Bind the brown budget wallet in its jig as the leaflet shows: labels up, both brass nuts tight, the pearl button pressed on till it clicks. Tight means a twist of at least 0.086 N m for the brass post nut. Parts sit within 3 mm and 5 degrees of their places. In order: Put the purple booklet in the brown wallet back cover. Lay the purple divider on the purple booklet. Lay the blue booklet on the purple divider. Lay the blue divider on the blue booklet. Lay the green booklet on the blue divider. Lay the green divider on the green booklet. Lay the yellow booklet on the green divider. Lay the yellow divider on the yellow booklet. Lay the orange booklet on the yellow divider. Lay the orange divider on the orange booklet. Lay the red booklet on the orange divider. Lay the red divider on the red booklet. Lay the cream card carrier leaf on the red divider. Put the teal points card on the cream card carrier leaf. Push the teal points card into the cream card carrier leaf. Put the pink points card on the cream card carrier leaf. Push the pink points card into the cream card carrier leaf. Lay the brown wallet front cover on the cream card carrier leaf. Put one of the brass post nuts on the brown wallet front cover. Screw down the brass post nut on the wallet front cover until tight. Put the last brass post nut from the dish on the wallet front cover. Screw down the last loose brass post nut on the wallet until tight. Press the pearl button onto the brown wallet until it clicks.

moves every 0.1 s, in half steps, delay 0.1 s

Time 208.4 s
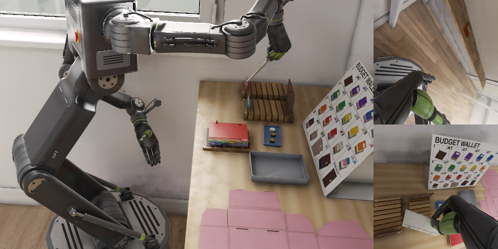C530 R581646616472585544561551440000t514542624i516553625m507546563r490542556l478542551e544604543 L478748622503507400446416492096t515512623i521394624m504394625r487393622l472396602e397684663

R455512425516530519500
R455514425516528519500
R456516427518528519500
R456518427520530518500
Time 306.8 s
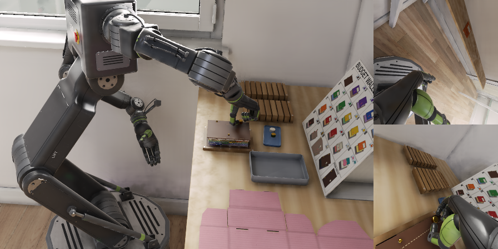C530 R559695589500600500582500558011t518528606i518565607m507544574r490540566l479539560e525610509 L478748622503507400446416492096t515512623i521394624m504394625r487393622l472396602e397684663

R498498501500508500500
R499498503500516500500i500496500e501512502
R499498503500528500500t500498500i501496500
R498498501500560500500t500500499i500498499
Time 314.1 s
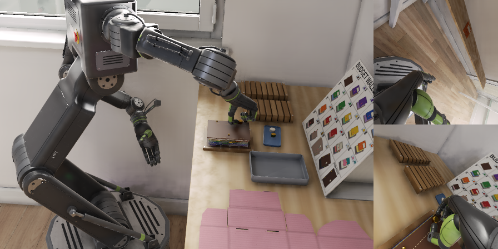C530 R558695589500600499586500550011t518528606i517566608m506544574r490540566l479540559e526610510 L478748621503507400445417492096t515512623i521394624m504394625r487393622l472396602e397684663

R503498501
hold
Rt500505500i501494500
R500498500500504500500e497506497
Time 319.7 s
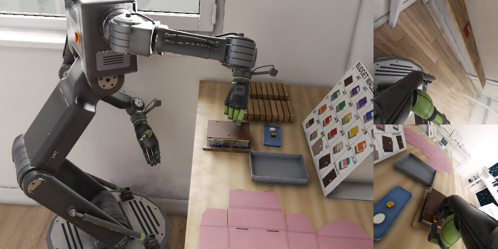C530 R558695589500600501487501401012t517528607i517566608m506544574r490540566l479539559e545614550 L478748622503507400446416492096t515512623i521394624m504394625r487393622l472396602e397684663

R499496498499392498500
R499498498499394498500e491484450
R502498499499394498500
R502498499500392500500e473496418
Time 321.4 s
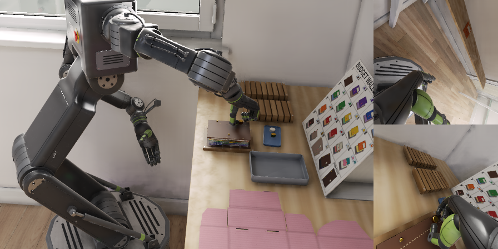C530 R559695589500600501582499557012t517528607i517566608m506544574r490540566l479539559e524610508 L478748621503507400446416492096t515512623i521394624m504394625r487393622l472396602e397684663

R498500501498516501500i501495500e500514500
R498500501500528500500t500497500i501494500
R498500501500558500500
R499498503500588500500t500498499i500499499
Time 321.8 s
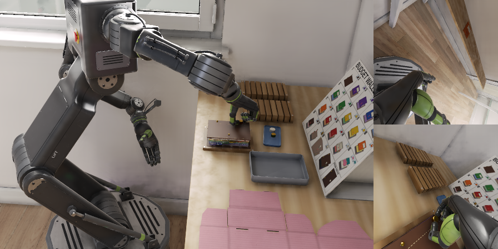C530 R559695588500600500591500542006t517530607i518560609m506544574r490540566l479539559e527614511 L478748621503507400446416492096t515512623i521394624m504394625r487393622l472396602e397684663

R496500501501600502500t501510495i501492494m500500499r500500499l500500499e554516575
R494498502500604500500t502520490i503484488m500500497r500500497l500500497
R496498501498604501500t503524486i505479484l501500497
R496498501498604501500m500500497r500500497
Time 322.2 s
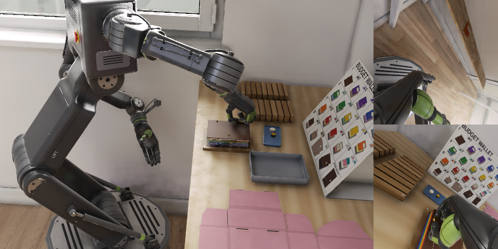C530 R558695589500600501595500470004t517532606i519558607m506544572r490540564l478539558e537619527 L478748622503507400446416492096t515512623i521394624m504394625r487393622l472396602e397684663

R496498501498604501500t504524486i505477484m500500497r500500497l501501498e529524579
R497498503499602503500t504524485m500500497l500500498e525508574
R495500504499604503500i505476483m500500497r500500497l500500498e525486572
R495500504499604503500i506476482m500500497r500500497l500500498e523464568
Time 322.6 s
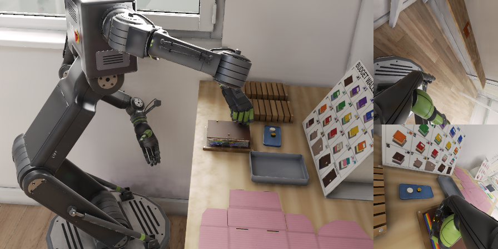C530 R558695589500600501547501412003t518533607i518559608m506544569r490540561l479540555e543620543 L478748622503507400446416492096t515512623i521394624m504394625r487393622l472396602e397684663

R498500505499604503500e517466558
R500500504500604500500m500500497r500501497l500501498e509480539
R500500504500604500500e504494522
R500500504501598502500
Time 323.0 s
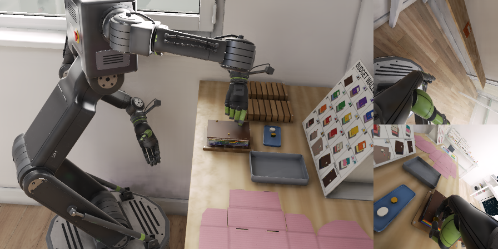C530 R558695589501600500481500402003t518533607i518559608m506544566r490540558l479540553e545615550 L478748622503507400446416493096t515512623i521394624m504394625r487393622l472396602e397684663

R501500504503574501500t503523484m500501498r499501499l500501499
R501500502503548501500
R501500502502538499500
R501500502500536500500r500502499
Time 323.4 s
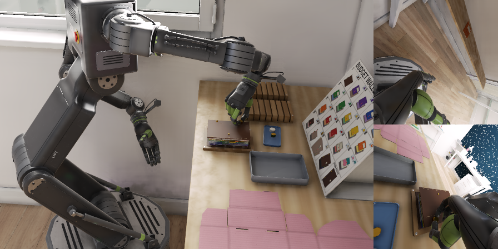C530 R558695589500600500432500427003t517533607i518559608m506545563r490542556l478541551e545617550 L478748621503507400446416492096t515512623i521394624m504394625r487393622l472396602e397684663

R501500502500534500500
R501500502502534499500
R501500502502534499500
R501500504500534500500
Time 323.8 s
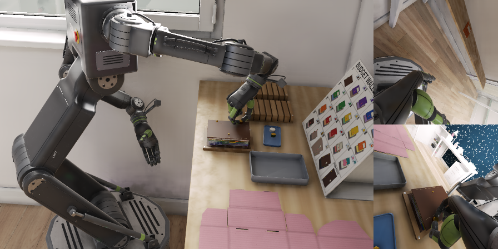C530 R558695590500600500413500450003t517534607i518559608m506545563r490543556l478542551e544619547 L478748622503507400446416492096t515512623i521394624m504394625r487393622l472396602e397684663

R501500504500534500500
R501498502502534499500e499496487
R501498502502534499500
R501500504500540500500
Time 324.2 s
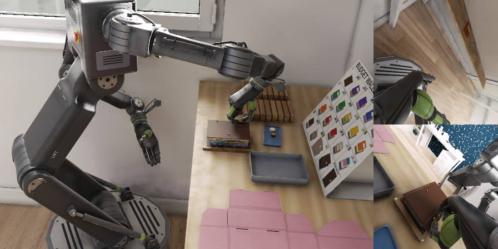C530 R558695590500600500404500470003t517534607i518559608m506545563r490543556l478542551e544619545 L478748621503507400446416492096t515512623i521394624m504394625r487393622l472396602e397684663

R498498501500492500500
R498498501
hold
hold
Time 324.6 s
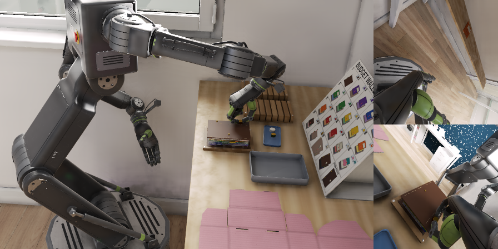C530 R558695590500600500404500473003t518534607i518559609m506545563r490543556l478542551e544618544 L478748622503507400446416492096t515512623i521394624m504394625r487393622l472396602e397684663

hold
R500500500499484498500
R500500500499472498500
R498500501500478500500
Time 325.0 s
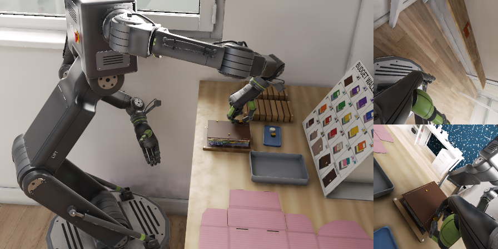C530 R558695590501600500407501464003t519533607i518559608m506545563r490543556l478542551e544618546 L478748622503507400446416492096t515512623i521394624m504394625r487393622l472396602e397684663

hold
hold
R500500500500510500500
R500500500500522500500
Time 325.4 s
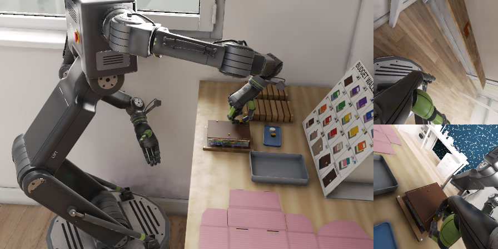C530 R558695590500600500408500461003t519533607i518559608m506545563r490543556l478542551e544618546 L478748622503507400446416492096t515512623i521394624m504394625r487393622l472396602e397684663

R500500500500528500500
R498500501500528500500
R498500501500528500500
R498500501500528500500
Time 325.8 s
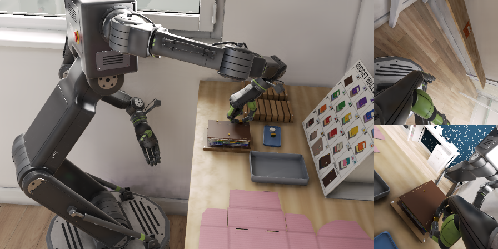C530 R558695589500600500402500480003t517534607i518559608m506545563r490543556l478542551e543619544 L478748622503507400446416492096t515512623i521394624m504394625r487393622l472396602e397684663

R499500503500522500500
R499500503499514498500
R498500501499510498500
R498500501502510499500
